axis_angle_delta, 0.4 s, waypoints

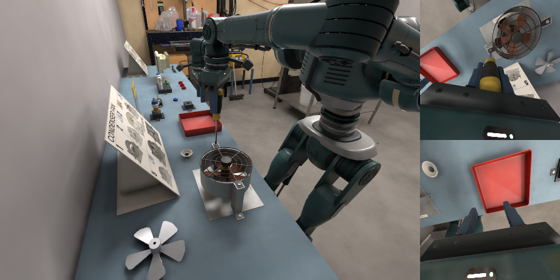R 411 -343 182, -1 -1 -100, -2 -100 1, 58. L 443 -58 257, 0 -1 -100, 66 75 0, 30. Base. Camera 637 464 508, -26 -79 -56, -95 32 0

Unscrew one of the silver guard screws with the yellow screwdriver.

right position: 0.0 0.0 0.0
left position: 0.0 0.1 -0.3; rotation: 0.00 0.00 1.00 39.6; gripper: 0.0
base: 0.0 0.0 0.0
